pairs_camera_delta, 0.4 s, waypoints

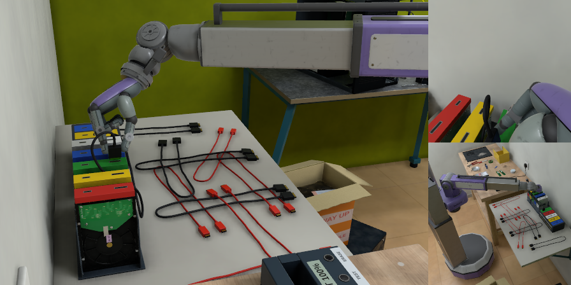R -187 7 927, 16 98 -10, -95 12 -28, 3, tips 15 31 122, 15 65 123, 7 33 71, -8 29 64, -17 31 57. Base. Camera 604, 2 -90 -43

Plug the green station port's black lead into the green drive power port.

position x=-1 y=+7 z=+5 rotation rx=+0.2 ry=+0.0 rz=+0.0 grip=-3 thumb thumb_x=+1 thumb_y=+11 thumb_z=-3 index index_x=+1 index_y=-9 index_z=-2 middle middle_x=+0 middle_y=+0 middle_z=+0 ring ring_x=+0 ring_y=+0 ring_z=-1 little little_x=+1 little_y=+0 little_z=+1 | base forward=+0 left=+0 turn_left=+0.0
